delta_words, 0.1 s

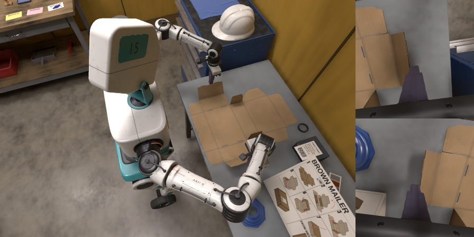R 300 1062 327, 0 100 -1, -27 1 96, 0. L 149 1062 852, 0 100 1, -28 -1 96, 0. Base. Camera 1928, -5 87 49, 100 6 0

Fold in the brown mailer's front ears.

R left 4 up 9 away 14 tipaway 1 L right 5 up 9 near 14 tipnear 1 open 1 B500500500
